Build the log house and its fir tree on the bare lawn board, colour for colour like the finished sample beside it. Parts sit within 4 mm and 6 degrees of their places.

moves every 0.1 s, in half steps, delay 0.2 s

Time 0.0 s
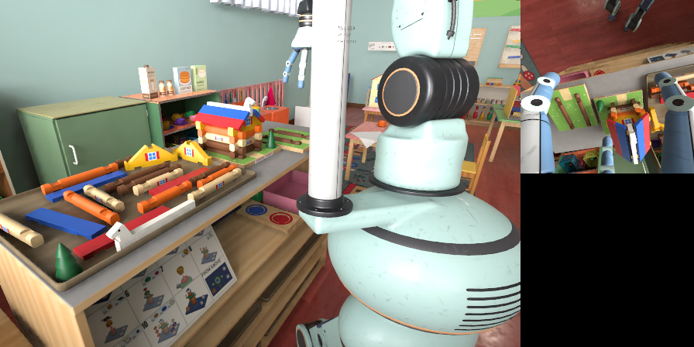C523 R539525485501600501403501476142t500418647i571541647m429541647e569430409

hold
B501501505
B505504518
B510508535
B514511550
B517513560
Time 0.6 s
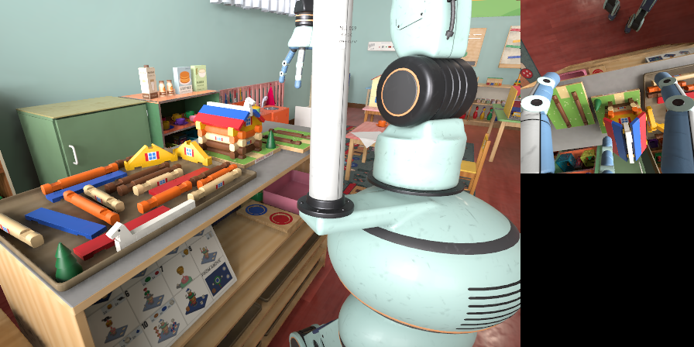C523 R532525484500600501404501471142t500418647i571541647m429541647e566430411

B518514564
B517514561
B515512554
B511509541
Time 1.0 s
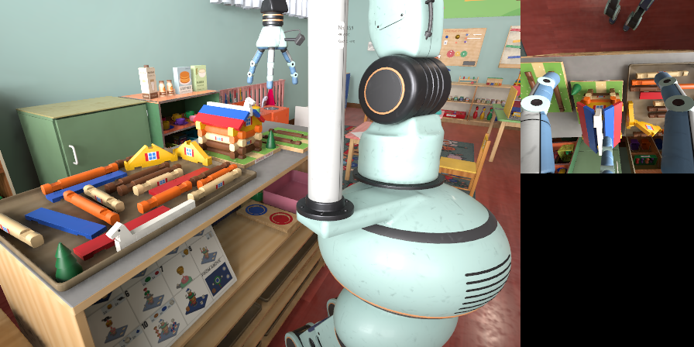C523 R504525479501600501413501452142t500418647i571541647m429541647e554430414

B507506526
hold
B500500501
B500500501
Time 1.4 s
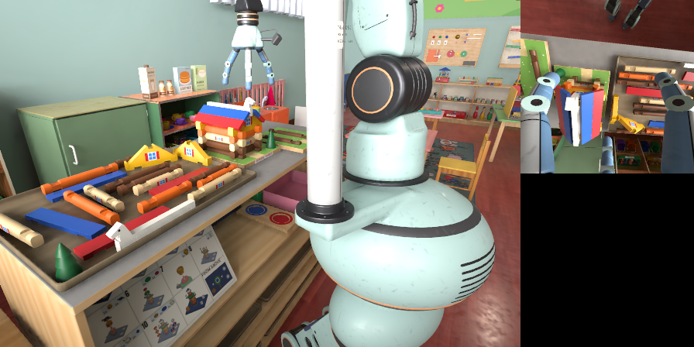C523 R495525476501600501416501446142t500418647i571541647m429541647e548430414

B501500504
B502501506
B503502508
B503502510
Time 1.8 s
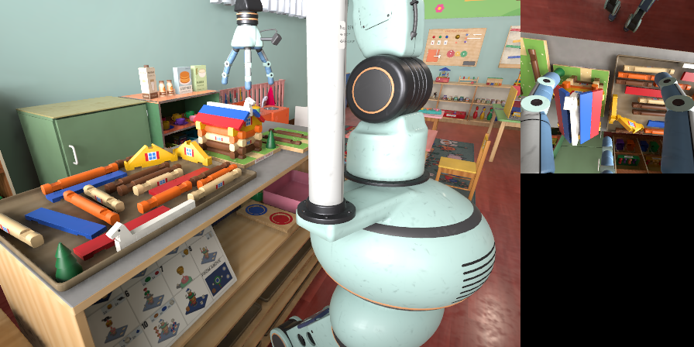C523 R494525476500600501416501445142t500418647i571541647m429541647e548430414

B503502511
B503503512
B504503513
B504503514
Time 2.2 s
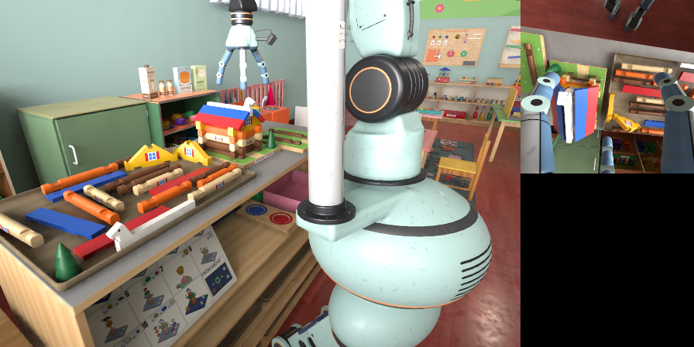C523 R490525474500600501418501442142t500418647i571541647m429541647e545430415

B504503515
B504503516
B505504516
B505504517
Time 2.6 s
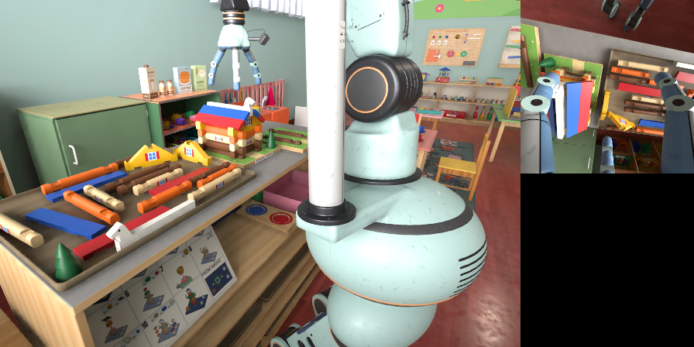C523 R484525471500600501421501438142t500418647i571541647m429541647e543430415

B505504517
B505503517
B505503518
B505504517
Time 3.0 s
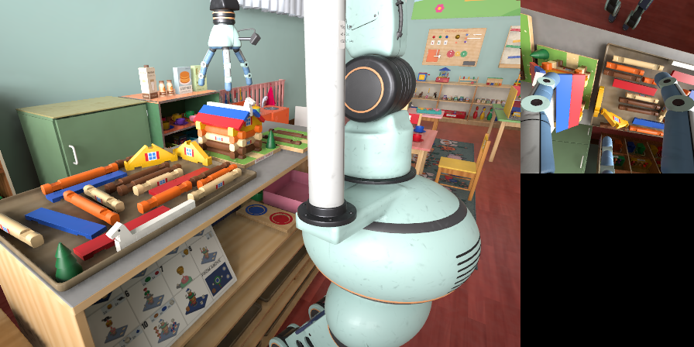C523 R478525468500600501424501435142t500418647i571541647m429541647e539430414

B505504517
B504504516
B504503515
B504503515
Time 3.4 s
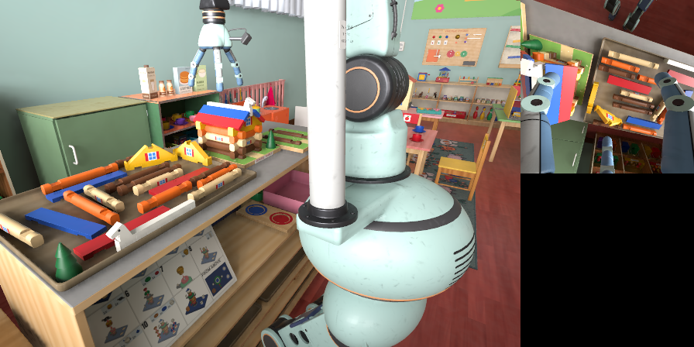C523 R472525465500600501428501431142t500418647i571541647m429541647e536430414

B504503514
B504503512
B503502511
B503502510
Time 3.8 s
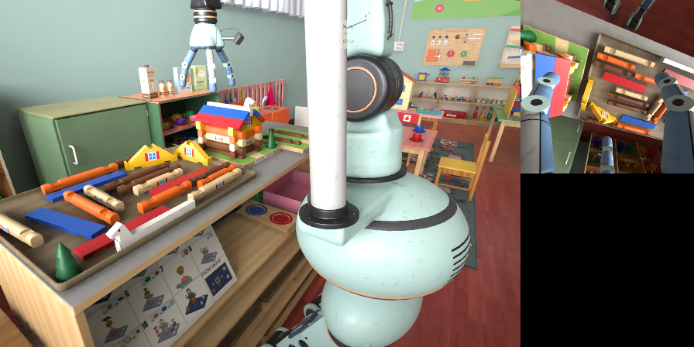C523 R467525462500600501431501428142t500418647i571541647m429541647e533430414

B503502509
B502501507
B501501505
B501501504
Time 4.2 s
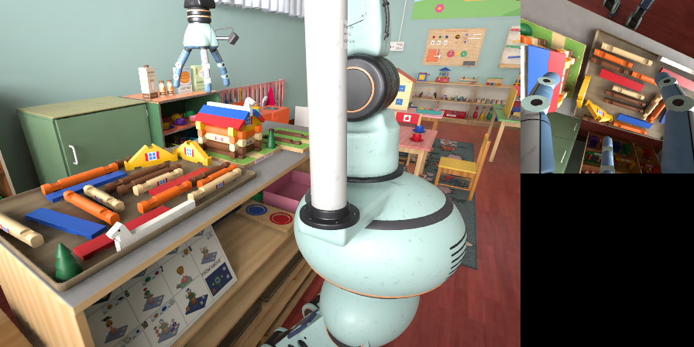C523 R464525459500600501433501426142t500418647i571541647m429541647e531430413

hold
hold
hold
B500500501
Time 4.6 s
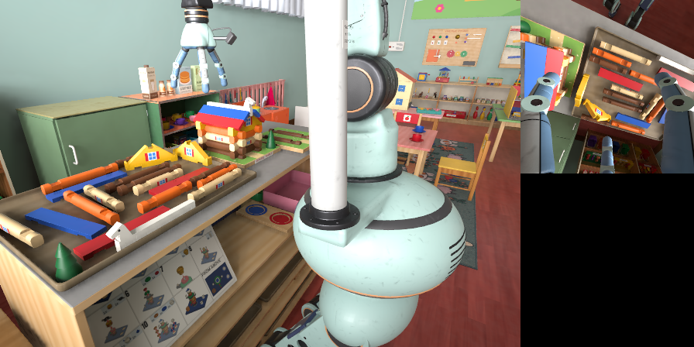C523 R463525459500600501433501425142t500418647i571541647m429541647e531430413

B501500502
B501501503
B501501504
B501501504
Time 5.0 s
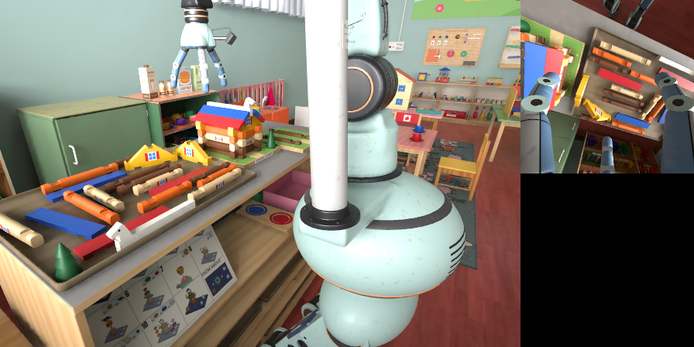C523 R463525459500600501434501425142t500418647i571541647m429541647e530430413

B501501504
B501501505
B502501506
B502501506
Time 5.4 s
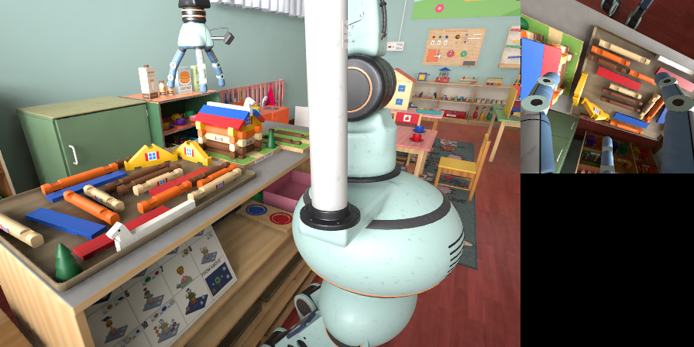C523 R462525457500600501435501424142t500418647i571541647m429541647e530430413

B502501507
B502502507
B502502507
B502502508
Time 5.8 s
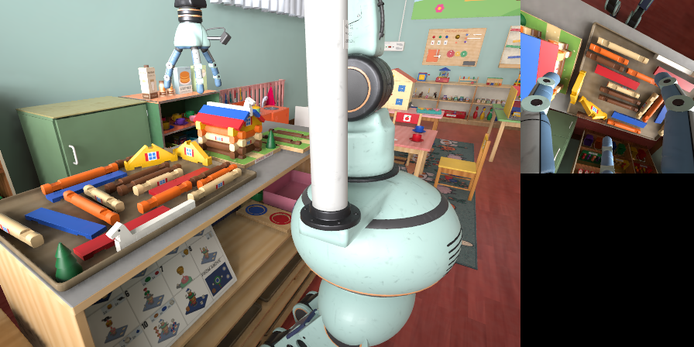C523 R459525456500600501436501423142t500418647i571541647m429541647e528430413

B502501508
B503501508
B503502509
B502502509
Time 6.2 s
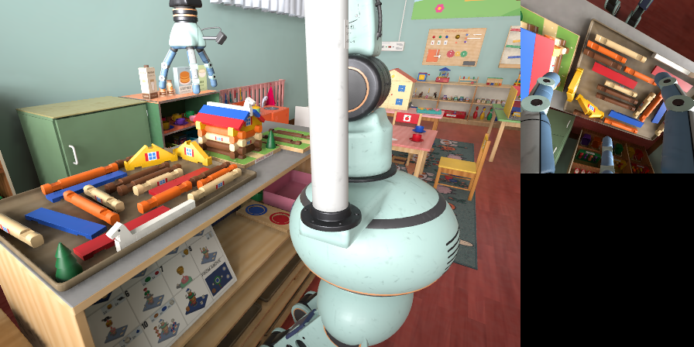C523 R457525454500600501438501421142t500418647i571541647m429541647e527430412

B502502509
B503502509
B503502509
B502502508
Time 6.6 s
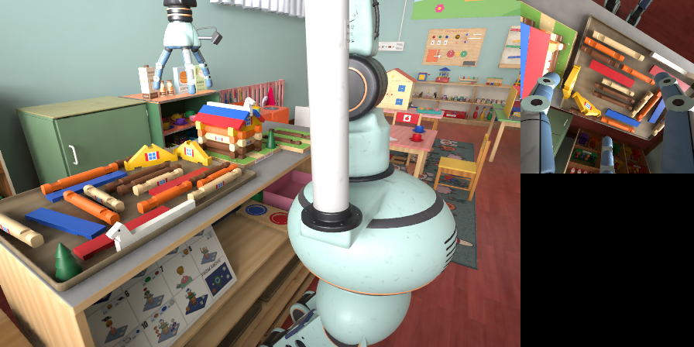C523 R454525451500600501440501420142t500418647i571541647m429541647e525430412

B502502508
B502502508
B503501508
B503501508
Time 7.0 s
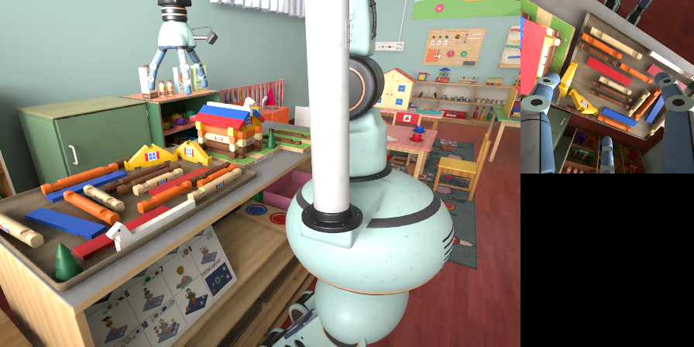C523 R452525449500600501443501418142t500418647i571541647m429541647e523430411

B502502508
B502502507
B502501507
B502501506
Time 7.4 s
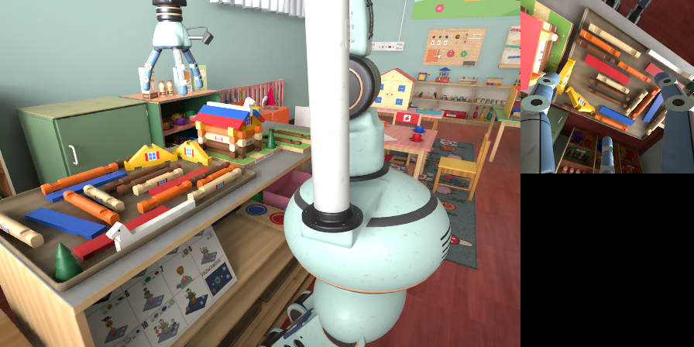C523 R449525447500600501444501417142t500418647i571541647m429541647e522430411

B501501505
B501501505
B501501505
B501501504
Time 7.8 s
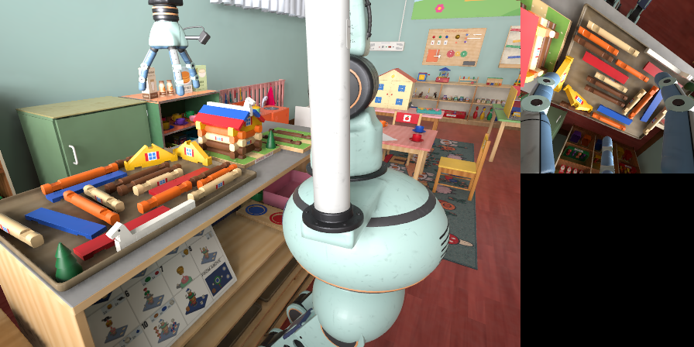C523 R447525445500600501446501416142t500418647i571541647m429541647e521430411

B501501503
B501501503
hold
hold
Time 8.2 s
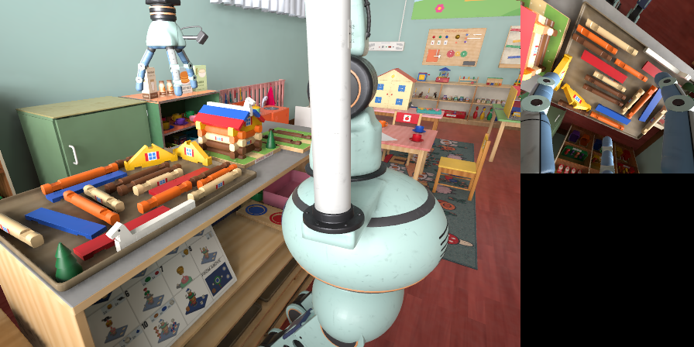C523 R446525444500600501447501415142t500418647i571541647m429541647e520430410

hold
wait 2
R497506485t500509500i492495500m508495500
R492514468500502500500t500512500i490494500m510494500
R487522452500504500500t500511500i490495500m510495500
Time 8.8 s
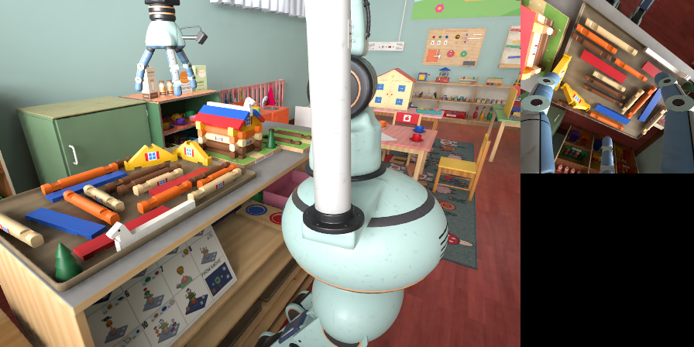C523 R446526443500600501447501415142t500420647i569540647m431540647e520430410

R484528441500508500500t500508499i491495499m509495499
R484528437500512500500t500506500i491495500m509495500
R483528434500516500500t500505500i491494500m509494500
R483530434498518499500t500506500i490494500m510494500
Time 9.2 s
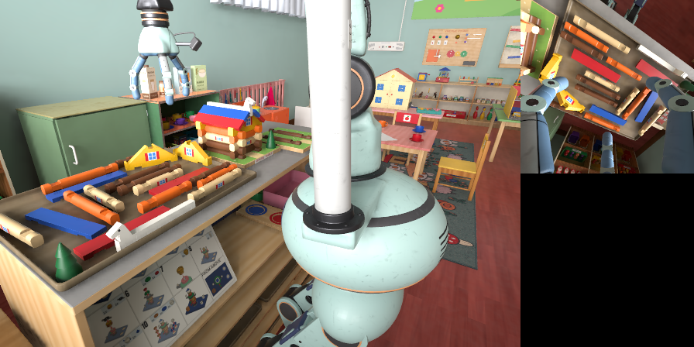C523 R443531431500600501442501419115t500433647i556532647m444532647e518430408

R482528436497518501500t500507500i490494500m510494500
R483528434499518502500t500508500i490495500m510495500
R484528437500516500500t500508500i490494500m510494500
R484528437498516499500t500508500i490494500m510494500
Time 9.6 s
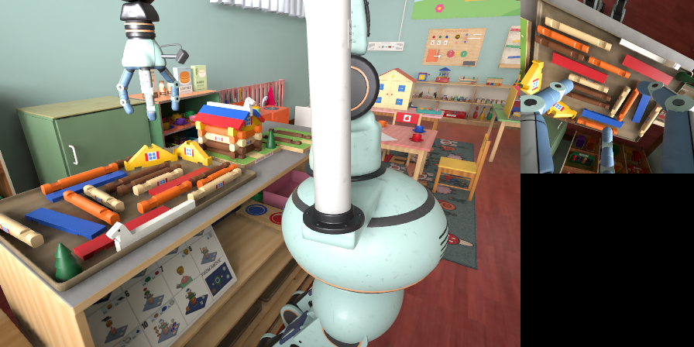C523 R439538416500600501431501427092t500441647i545526647m455526647e514431406

R482530436498518499500t500508500i490494500m510494500
R482530436500518500500t500509500i489494500m511494500
R482528436499518502500t500511500i489494500m511494500
R484528437499518502500t500512500i490495500m510495500
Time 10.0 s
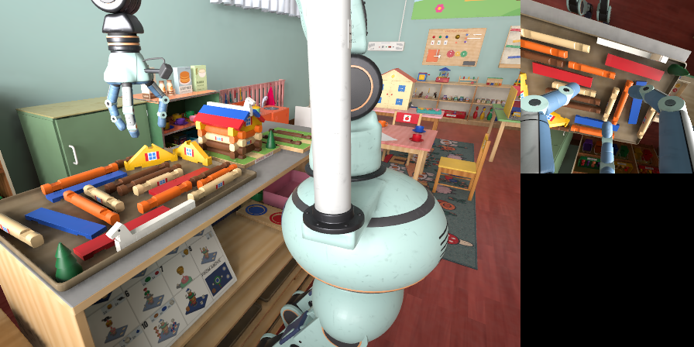C523 R436543403501600501423501436071t500450647i535520647m465520647e508433403

R484528437498518499500t500512500i495497500m505497500
R482528436498516499500t500512500i497498500m503498500
R482528436499516502500t500503499i495497498m505497498
R484530437499518502500t500513496i482490492m518490492
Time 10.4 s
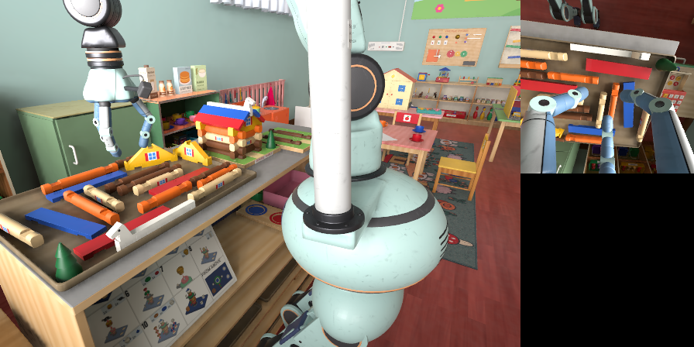C523 R432550387501600501414501448045t500466647i525514647m475514647e501437399

R484530437500518500500t500504499i496497498m504497498
R482530436500518500500t500513497i488493495m512493495
R482530436498518499500t500499502i510505504m490505504
R483530439497516501500
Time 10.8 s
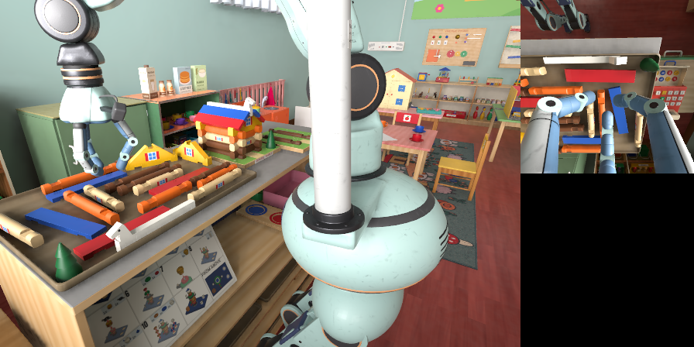C523 R428556375501600501409501459024t500474645i515509643m485509643e493441392

R483532439499516502500
R485534440500516500500
R485536440500512500500
R486538447499506502500
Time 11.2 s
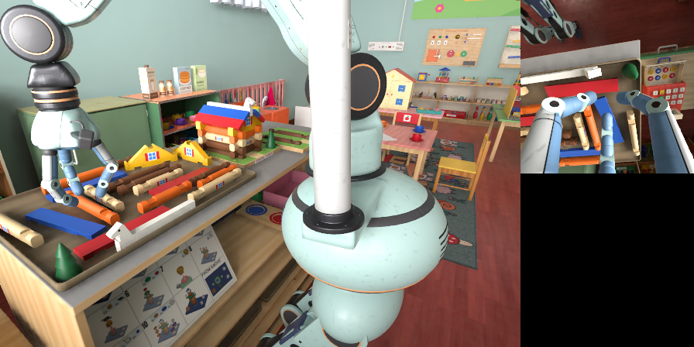C523 R425563361501600501404501471037t500473646i523513646m477513646e486447385

R489538458499504502500
R494532477
R498522492
R498512499
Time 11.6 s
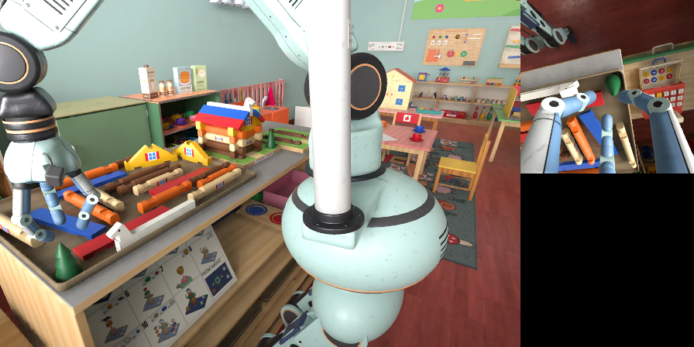C523 R422572350501600501403501476038t500473646i524513646m476513646e481453379

R500508500
hold
R500502500
hold
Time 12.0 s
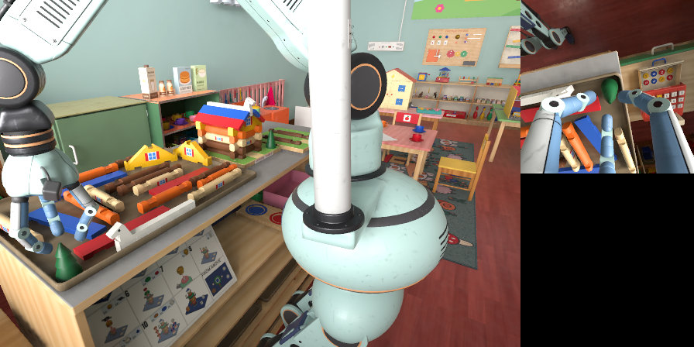C523 R422574350500600500403500476038t500473646i524513646m476513646e480454379

hold
hold
R496508500
R489518499
R492524498
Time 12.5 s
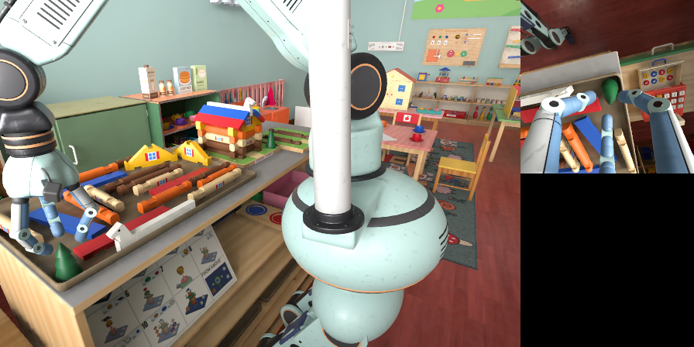C523 R421575350500600500403500476038t500473646i524513646m476513646e480455379

R496528498
R498526499
R500520500
R500518500
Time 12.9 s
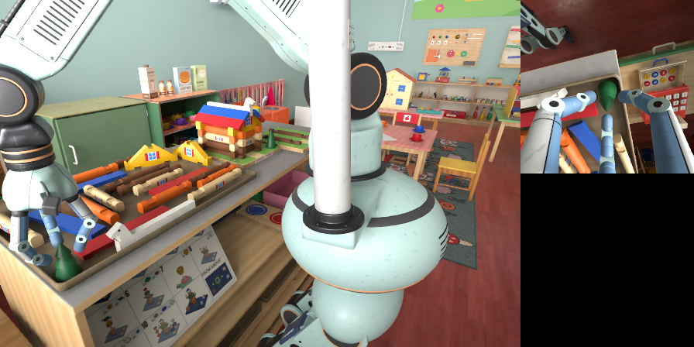C523 R420581349500600500403501476038t500473646i524513646m476513646e477458377

R500514500
R500508500
hold
hold
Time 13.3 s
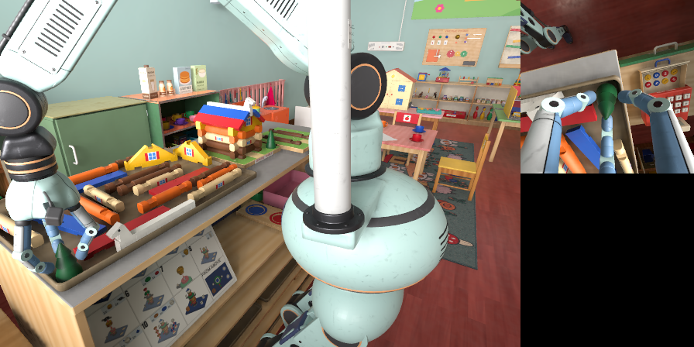C523 R420584349500600500403500476038t500473646i524513646m476513646e475460377

hold
Rt500508500i491495500m509495500
hold
Ri492496500m508496500
hold
Rt500503500i496498499m505498499
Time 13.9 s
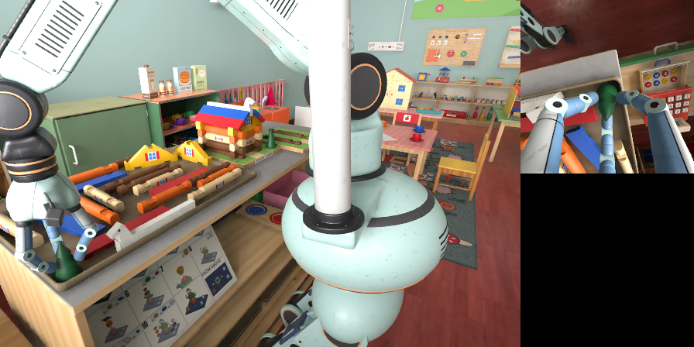C523 R420584349500600500403500476024t500479647i517510647m483510647e475460377

Rt500505499i494497498m507497498
Rt500506499i492497498m509496498
Rt500506498i490496497m510495496
Rt500507497i489495496m511494495
Ri488494494m512494493
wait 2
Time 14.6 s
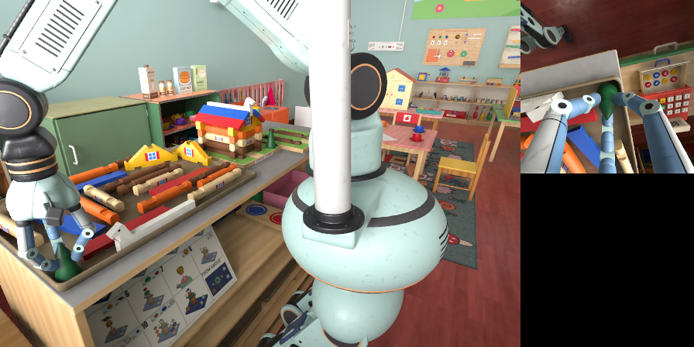C523 R420584349500600500403500476022t500481647i516509648m484509648e475460377

R500488500
R499474502
R501452503
R503440504
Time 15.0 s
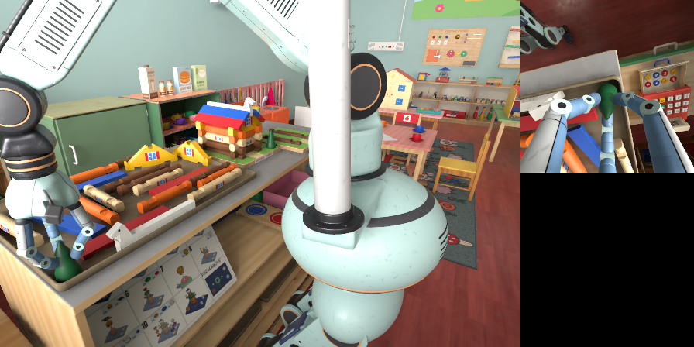C523 R420581349500600500403500476022t500480647i516509647m484509647e477458377

R503460504
R501488503
R500500500
hold
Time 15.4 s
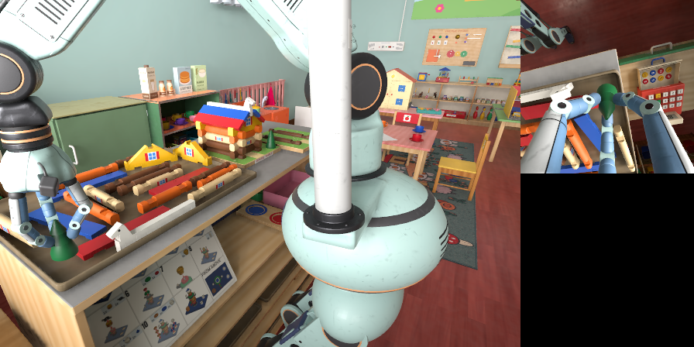C523 R421573350500600500403500476022t500480647i516509647m484509647e480454379

R502496501
R504474509
R508448518
R518430535
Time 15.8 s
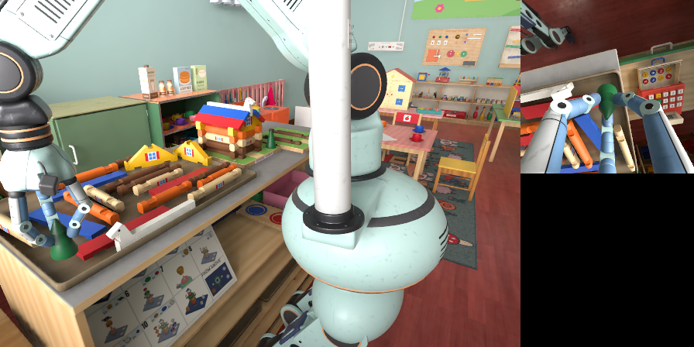C523 R421569351500600500403500476022t500480647i516509647m484509647e482452380

R529424552500502500500
R538432568500504500500
R542448577500506500500
R547462586501508498500
